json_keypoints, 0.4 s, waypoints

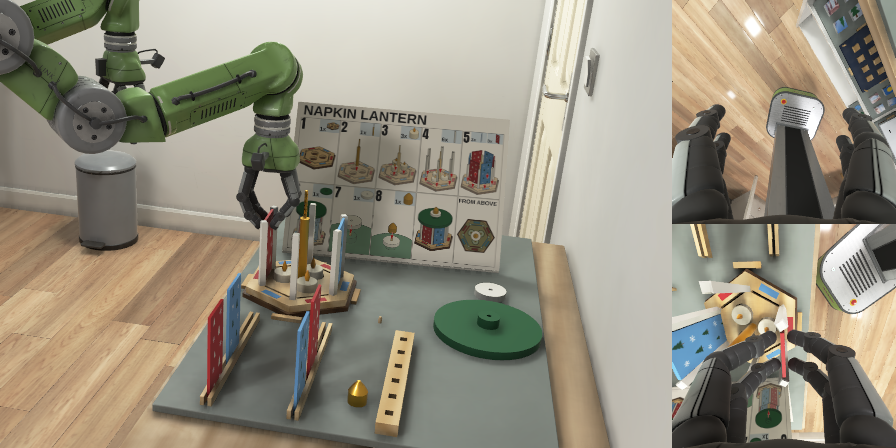R 492 -185 145, -1 -1 -100, -77 63 0, 11, tips 18 -15 145, 18 12 147, -18 12 146, -18 -12 146. L 346 171 221, 0 0 -100, 20 -98 0, 126, tips 18 74 147, 18 -74 147, -18 -74 147, -18 74 147. Base. Camera -70 -1344 657, 48 79 -37, 87 -49 7
{"right": {"points": [493.6, -183.6, 264.8, 504.3, -194.6, 144.8, 480.3, -175.0, 144.9], "thumb": [18.4, -15.3, 144.8], "index": [18.4, 11.6, 146.6], "middle": [-18.4, 12.1, 145.8], "ring": [-18.4, -12.0, 146.1]}, "left": {"points": [345.8, 171.3, 341.4, 360.2, 99.7, 221.4, 331.2, 242.9, 221.4], "thumb": [18.4, 74.0, 146.6], "index": [18.4, -74.1, 146.5], "middle": [-18.4, -74.1, 146.5], "ring": [-18.4, 74.1, 146.5]}, "base": [0.0, 0.0, 0.000]}

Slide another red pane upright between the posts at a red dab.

{"right": {"points": [493.3, -182.9, 265.2, 508.3, -197.5, 145.2, 476.5, -171.4, 145.1], "thumb": [18.4, -19.3, 146.8], "index": [18.4, 18.6, 146.1], "middle": [-18.4, 18.9, 146.6], "ring": [-18.4, -20.0, 146.6]}, "left": {"points": [345.3, 171.1, 341.6, 359.7, 99.2, 221.8, 331.4, 242.5, 221.4]}, "base": [0.4, -0.1, 0.000]}
